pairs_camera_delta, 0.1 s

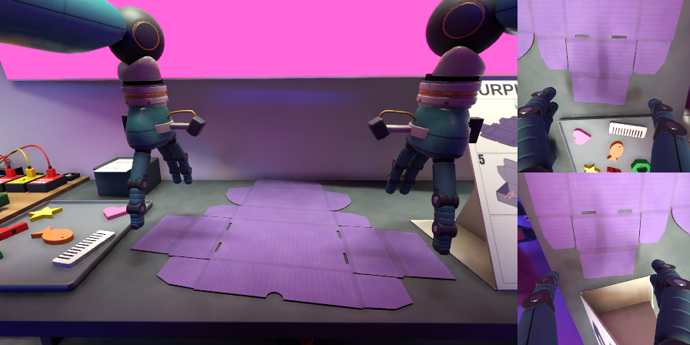R 229 53 369, 1 92 39, 14 -38 91, 126, tips 0 -74 146, 12 75 146, -12 75 146. L -161 37 428, 2 93 38, -16 37 -91, 126, tips 0 74 146, 12 -75 146, -12 -75 146. Base. Head 0 17. Camera 246, 0 -96 -30

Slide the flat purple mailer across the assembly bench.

R: position x=+4 y=+21 z=+16 rotation rx=-3.0 ry=-0.1 rz=+0.5 grip=-4 thumb thumb_x=+0 thumb_y=+4 thumb_z=+1 index index_x=+0 index_y=-4 index_z=+1 middle middle_x=+0 middle_y=-4 middle_z=+1 | L: position x=+1 y=+21 z=+17 rotation rx=-3.3 ry=-0.2 rz=+0.5 grip=-6 thumb thumb_x=+0 thumb_y=-4 thumb_z=+2 index index_x=+0 index_y=+4 index_z=+2 middle middle_x=+0 middle_y=+4 middle_z=+2 | base forward=+0 left=+0 turn_left=+0.0
